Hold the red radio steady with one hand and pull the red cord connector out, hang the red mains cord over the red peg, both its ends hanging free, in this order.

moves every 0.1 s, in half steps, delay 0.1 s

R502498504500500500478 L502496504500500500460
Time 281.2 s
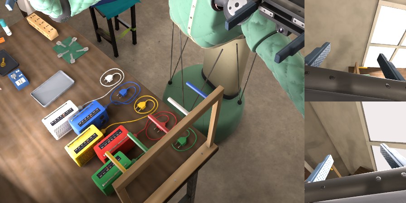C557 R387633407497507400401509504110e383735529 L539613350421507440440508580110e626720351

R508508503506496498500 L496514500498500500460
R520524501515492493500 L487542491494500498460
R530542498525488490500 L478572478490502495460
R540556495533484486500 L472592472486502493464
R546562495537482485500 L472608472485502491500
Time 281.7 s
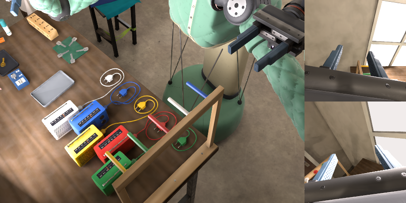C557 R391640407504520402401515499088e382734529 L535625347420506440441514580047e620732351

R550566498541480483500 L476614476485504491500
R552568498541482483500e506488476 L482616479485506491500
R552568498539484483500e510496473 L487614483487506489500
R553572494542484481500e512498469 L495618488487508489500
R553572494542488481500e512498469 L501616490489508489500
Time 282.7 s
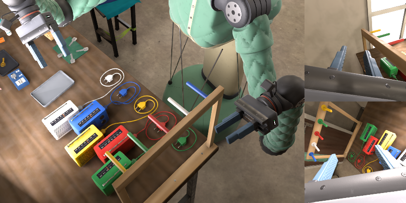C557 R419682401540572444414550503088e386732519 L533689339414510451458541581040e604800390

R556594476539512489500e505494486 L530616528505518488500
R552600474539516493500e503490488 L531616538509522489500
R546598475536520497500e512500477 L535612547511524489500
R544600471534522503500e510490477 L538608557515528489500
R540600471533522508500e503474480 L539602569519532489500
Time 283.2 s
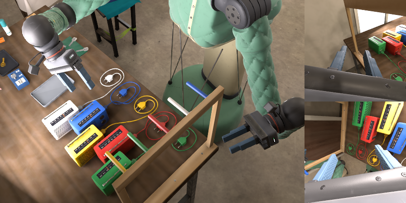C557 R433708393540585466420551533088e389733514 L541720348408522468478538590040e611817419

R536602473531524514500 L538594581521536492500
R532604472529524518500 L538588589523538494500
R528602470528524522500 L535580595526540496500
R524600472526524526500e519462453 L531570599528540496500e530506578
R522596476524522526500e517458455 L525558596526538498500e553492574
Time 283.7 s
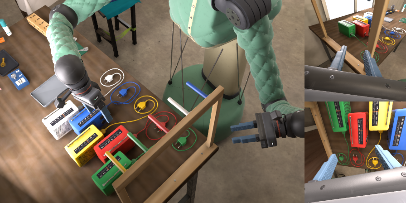C557 R442737385520597485425525561088e392729506 L551745370405529505511519598040e621822446

R515580481520520524500 L520544586524534498500e593468567
R513562487517514519500e525484458 L517532569520528497500e610452552
R509544491511510517500e516466467 L512522551516520499500e582460534
R504526494507506511500e510468479 L506512533510512501500
Re507484486 L501504514
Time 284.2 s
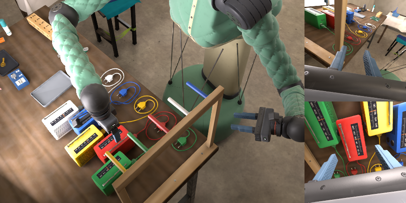C557 R445755380500600500432501573088e397720496 L555755388410527533535501594040e641816463

R500498502
hold
hold
hold
R502496502 L500496504
R502494506 L500494504
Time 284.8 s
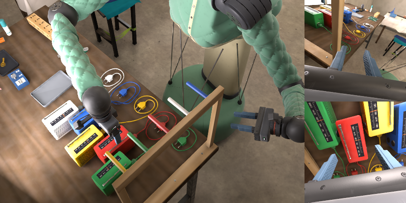C557 R445756380500600500432500574088e397718495 L555755389410526534536500593040e642815465

L500494504
hold
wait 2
R502494502
R502490502e504496494 L502490502e501492492
R500480502e504486494 L502480504e503482492
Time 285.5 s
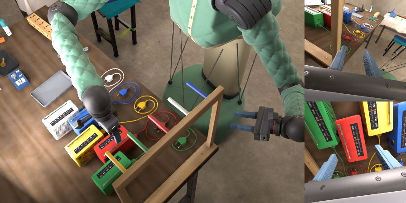C557 R445755380500600500432500574088e397717496 L555755389410526535536500593040e642815464

R500470504e504476496 L500470504e500472494
R500462504e504468496 L500462502e498464494
R502454502e504460494 L500454502e499458490
R502446502e505456492 L502448502e499458486
R502446502e504458494 L502448502e499458486
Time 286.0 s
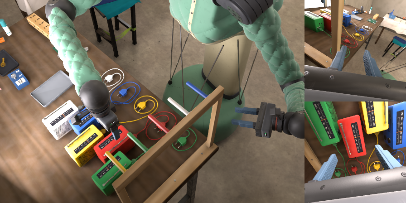C557 R445748380500600500432500574088e397710496 L555747389410526535536500593040e642808464

R500452502e504460494 L500452502e499458490
R500458504e504462494 L500456504e499458492
R500456504e504462494 L500456504e499460492
R502456502e504462494 L502458502e499460492
R502458502e504464494 L502460502e496460494
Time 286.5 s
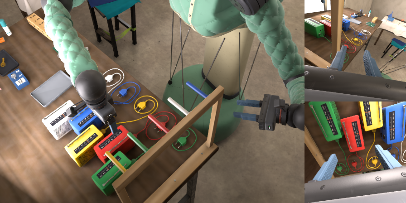C557 R445735380500600500432500574088e396698496 L555735389410526535536500593040e642797463

R500456502e504462494 L502456502e497458492
R500456504e504462494 L500456504e497458492
R500458504e504462494 L500458504e499458492
R502460504e504464494 L500460504e498460494
R502460502e507464492 L502460502e497462492
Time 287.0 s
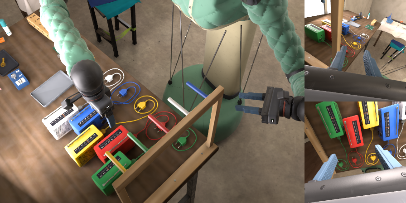C557 R445725380500600500432500574088e396688496 L555724389410526535536500593040e642786463

R502456502e507464492 L502456502e497460490
R500456502e504462494 L500456502e499458492
R500454504e504460494 L500456504e499458492
R500458504e504464494 L502460504e497462492
R502456502e505464492 L502456504e497462490
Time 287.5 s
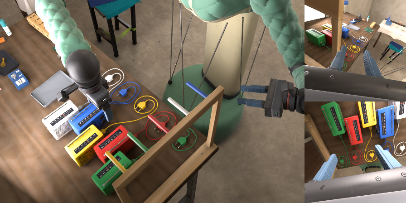C557 R445714380500600500432500574088e396677496 L555714389410526535536500593040e642775463

R502460502e507464492 L500460502e497460492
R502458504e504462494 L500458502e499458492
R500456504e504462494 L502456504e499458492
R500454504e505460492 L502454504e499458490
R502456502e507462492 L502456504e497460490
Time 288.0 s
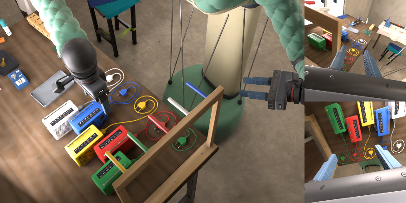C557 R445704380500600500432500574088e396666496 L555703389410526535536500593040e642764463

R502458502e507464492 L500458502e497460490
R500462502e506466494 L500462502e496460494
R500468504e504468494 L502470504e494460500
R502478504e504478494 L502478504e496474500
R502490504 Le497490492
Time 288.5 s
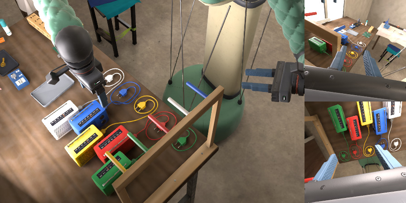C557 R445694380500600500432500574088e396656496 L555693389410526535536500593040e642754464

hold
hold
hold
hold
R502504504 L505508514511498493496
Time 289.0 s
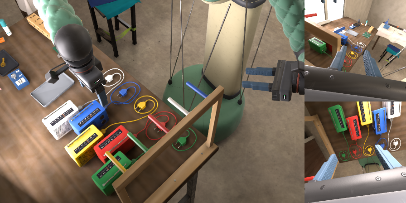C557 R445693380500600500432500574088e397655496 L555693389410526535536500593040e642753465

R502516504 L508520527521496486500
R502526504 L513532537532492478500
R500530504 L513538541540490475500
R500532504 L511542543542490473500
R500534502 L507546543542492473500
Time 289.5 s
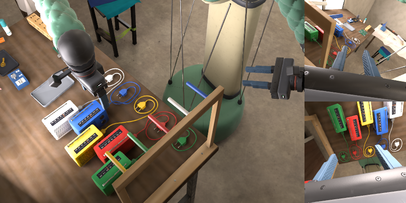C557 R445699380500600500432500574088e397658496 L557699395412531536529475592036e650748474

R502536502 L503548544542492471500
R502536502 L499548544542492471500
R502534502 L495548544540492471500
R502532502 L491550545540494471500
R502534502 L486554549542494469500
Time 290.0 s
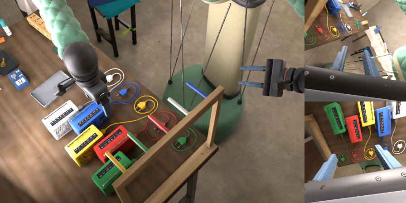C557 R445709380500600500432500574088e397663497 L557713406418537543511436576036e661739484

R502534502 L482554549540494469500
R502534504 L478556551538492469500e514486505
R500534504 L476558552536492469500e508490507
R500534502 L470560556537490467500e506492502
R502534502 L464564559537490465500e504496496
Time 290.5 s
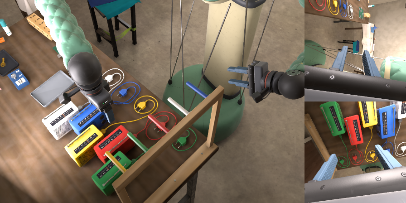C557 R446719380500600500432500574088e398668497 L552728419426541553485413547036e666733489

R502534502 L455566561533490462500e497508492
R502534502 L447570562529488460500
R502534502 L434572557521486461500
R502534504 L420574552513486461500
R502534504 L407570531499488466500e441556458
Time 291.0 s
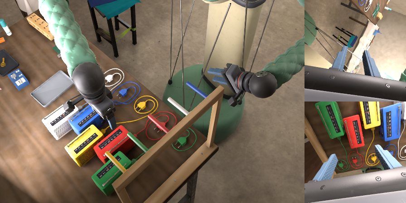C557 R446729380500600500432500574088e400673498 L538748435436549559451414517036e665735489

R502534502 L397562506484490471500e424568444
R500534500 L391552478470492478500e413570431
R500534502 L393542456459494483500e409564425
R502536504 L394532438453494490500e408558421
R504534504 L399522428450496496500e413550425
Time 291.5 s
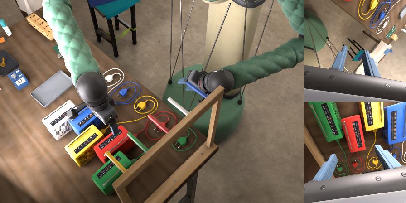C557 R446739380500600500432500574088e401678498 L511764434446572543430433524036e646750475

R504534502 L402516421448500500500e415542426
R502532502 L408512419448502504500e423532432
R500532502 L410508415447504508500e430524439
R502532504 L416506418449504510500
R502528504 L427504424453506511500
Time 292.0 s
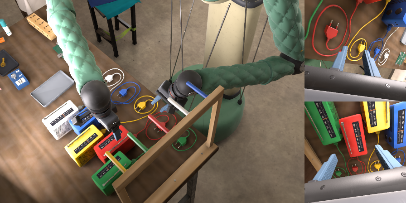C557 R446749380500600500432500574088e403682498 L485770413445583507431449552036e626760457

R502524504 L442502438461506509500
R500516502 L457500453471504508500
R502512502 L470500468479502507500
L485498485488502505500
hold
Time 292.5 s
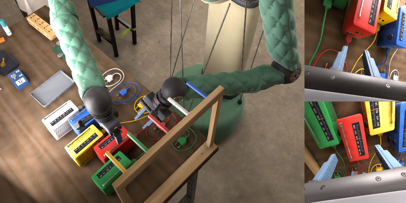C557 R446756380500600500432500574088e405685498 L470771397439577484436463568036e618762449

hold
L502498502
hold
R500498502
hold
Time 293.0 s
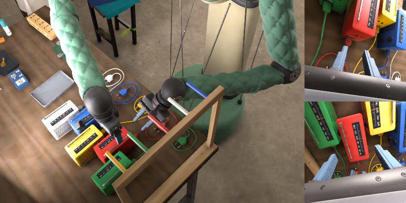C557 R446756380500600500432500574088e405686498 L469771396438576483437464569036e618762449

R500498502 L502498500
hold
hold
hold
R504510504 L496508496
R505526508 L491520489
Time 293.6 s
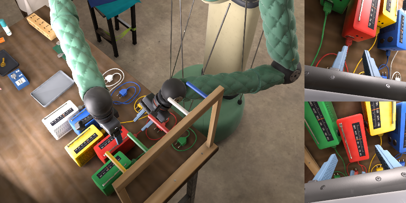C557 R446756380500600500432500574088e405686498 L470771396438576483437464569036e618762449

R509540511 L485532481
R507546511 L482540479
R505546508 L481540483
R504540506 L485534489
R502530504 L488526497
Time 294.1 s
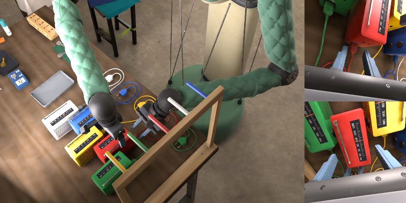C557 R448767381500600500432500574088e407691499 L465781391438576483437464569036e614763448

R502522502 L490520501
R502516502 L492514503
R502510502 L494508504
hold
hold
